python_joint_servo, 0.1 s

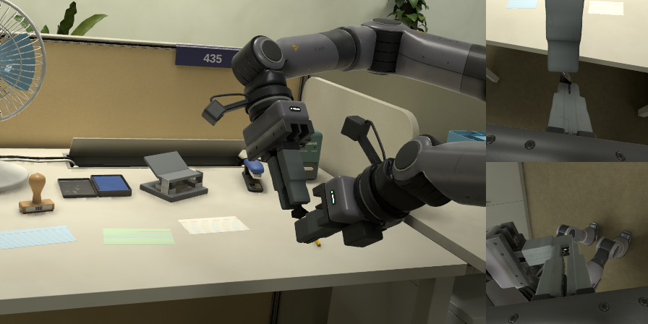R joints 105 71 -110 96 -45 74 3, 418 -293 202, -8 64 -76, 20 -74 -65, 9. L joints 92 -12 -106 79 -114 28 22, 408 -262 167, 24 -74 -63, -97 -14 -21, 1. Torso joints 335. Camera 790 418 466, -37 -89 -27, -93 35 10
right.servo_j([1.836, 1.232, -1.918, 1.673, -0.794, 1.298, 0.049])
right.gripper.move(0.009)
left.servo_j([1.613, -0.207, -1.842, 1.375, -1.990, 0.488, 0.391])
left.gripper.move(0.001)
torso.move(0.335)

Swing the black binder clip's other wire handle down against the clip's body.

right.servo_j([1.835, 1.231, -1.919, 1.678, -0.795, 1.286, 0.059])
right.gripper.move(0.000)
left.servo_j([1.612, -0.208, -1.839, 1.376, -1.990, 0.478, 0.384])
left.gripper.move(0.000)
